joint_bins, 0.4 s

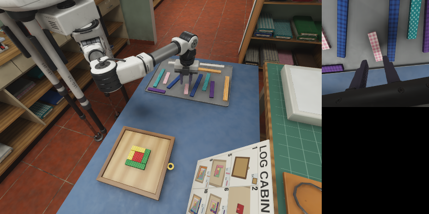R joints 36 98 -89 109 -82 89 -37, 687 148 75, 0 -1 -100, 94 34 -1, 32. Torso joints 592. Base. Camera 958 -429 638, -40 50 -77, 84 54 -9

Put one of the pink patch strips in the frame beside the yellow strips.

122 126 125 126 125 126 126 75 128 128 128 128
